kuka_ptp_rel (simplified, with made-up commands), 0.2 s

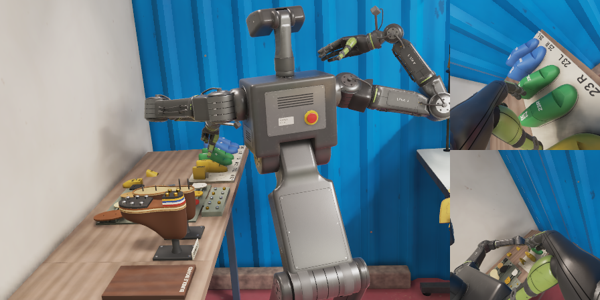R joints 131 118 -57 139 -21 71 -117, 130 -208 485, -11 91 -40, 98 16 8, 96, tips 15 -12 123, 21 106 124, 4 106 125, -13 107 122, -28 104 102. L joints 84 42 -103 103 39 -66 57, 551 194 73, 9 31 -95, -97 25 -1, 91, tips 15 6 124, 23 -100 125, 6 -100 126, -10 -40 64, -21 -39 58. Torso joints 460. Base. Camera -1520 502 694, 94 -17 -29, -20 -97 -9

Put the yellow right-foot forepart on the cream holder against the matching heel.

L: PTP_REL {A1 -0.77, A2 3.56, A3 1.38, A4 1.51, A5 -0.84, A6 -3.21, A7 5.09}
L: GRIP(91.4)
L: SET_ring({ring_x 0.0, ring_y 0.0, ring_z 1.7})
L: SET_little({little_x -0.2, little_y -0.1, little_z 1.1})
